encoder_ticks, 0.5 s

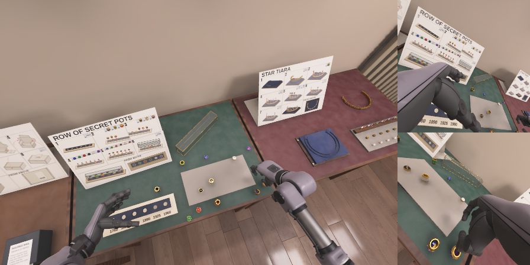R joints -22 25 113 27 -52 -7, 363 -349 68, 0 0 -100, 97 25 0, 12, tips 15 27 109, 22 65 110, 5 44 74, -11 40 66, -27 38 59. L joints -26 23 135 51 -51 51, 369 170 237, 9 -90 -43, -95 -20 22, 96, tips 15 12 123, 26 -105 124, 5 -106 125, -16 -106 122, -40 -102 103. Torso joints 581. Base. Head -17 60. Camera 223 -20 877, 47 -15 -87, -30 -96 0
1795,2328,3331,2353,1457,1971,12,15,27,109,22,65,110,5,44,74,-11,40,66,-27,38,59,1754,2307,3580,2632,1463,2632,96,15,12,123,26,-105,124,5,-106,125,-16,-106,122,-40,-102,103,581,0,0,2048,1852,2733

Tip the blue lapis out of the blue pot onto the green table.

1761,2380,3363,2471,1477,1799,19,15,22,109,22,71,110,5,44,74,-11,40,66,-27,38,59,1755,2305,3579,2631,1462,2631,96,15,12,123,26,-105,124,5,-106,125,-16,-106,122,-40,-102,103,581,0,0,2048,1852,2733
